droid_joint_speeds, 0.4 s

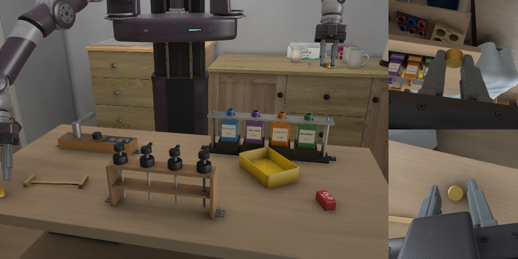R joints 26 91 13 28 42 29 -70, 655 -397 51, 52 10 -85, 18 -98 -1, 39. L joints 84 20 46 90 43 36 -137, 187 517 213, 39 -11 -91, 26 96 0, 24. Torso joints 843. Base. Camera 1367 83 453, -93 -2 -38, -1 100 -2

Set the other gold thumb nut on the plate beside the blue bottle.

[0.00, 0.07, -0.05, -0.04, -0.02, 0.02, 0.02, 0.59, 0.00, 0.00, 0.00, 0.00, 0.00, 0.00, 0.00, 0.81, 0.000, 0.000, 0.000, 0.000]
